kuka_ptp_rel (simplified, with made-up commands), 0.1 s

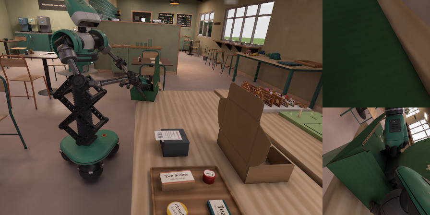R joints 38 24 -24 82 71 -71 -88, 580 -116 835, 43 14 -89, -10 99 10, 13, tips 14 34 123, 22 62 124, 5 62 124, -13 61 121, -28 63 109. L joints 39 34 -65 103 -23 -55 2, 578 102 838, 76 51 -41, -55 84 2, 0, tips 13 -35 124, 17 -48 125, 4 -48 124, -10 -43 56, -22 -42 51. Torso joints 255. Base. Camera 934 -1396 1315, -16 91 -39, 98 20 5

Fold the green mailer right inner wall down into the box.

R: PTP_REL {A1 0.73, A2 0.06, A3 -1.37, A4 0.61, A5 -2.16, A6 -0.43, A7 1.49}
R: GRIP(13.5)
R: SET_thumb({thumb_x -1.0, thumb_y -3.7, thumb_z 1.1})
R: SET_index({index_x 0.4, index_y 2.2, index_z 0.6})
R: SET_middle({middle_x 0.0, middle_y 2.1, middle_z 0.5})
R: SET_ring({ring_x -0.4, ring_y 1.5, ring_z 0.1})
R: SET_little({little_x -0.1, little_y 1.6, little_z 0.0})
